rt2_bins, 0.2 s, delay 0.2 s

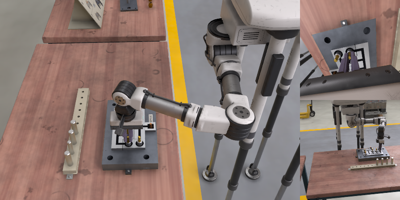R 615 245 934, 0 0 -100, 100 -5 0, 8. Base. Camera 582 1038 1895, -4 -71 -70, -100 7 -1

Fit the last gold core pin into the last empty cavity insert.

0 128 128 128 128 128 128 203 128 128 128
